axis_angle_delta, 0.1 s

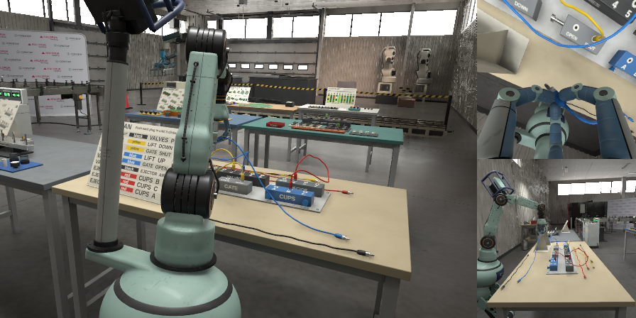R 416 170 241, 0 5 -100, -6 -100 -5, 11, tips 0 -12 130, 13 6 132, -13 6 132. Base. Camera -711 -432 510, 88 39 -25, 41 -91 3

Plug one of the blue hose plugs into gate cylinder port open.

position: 3.8 0.0 0.1; rotation: -0.96 0.05 -0.26 5.8; gripper: 0.0; thumb: 0.0 0.0 0.0; index: -0.9 -0.2 -0.5; middle: 0.9 -0.2 -0.5
base: 0.0 0.0 0.0
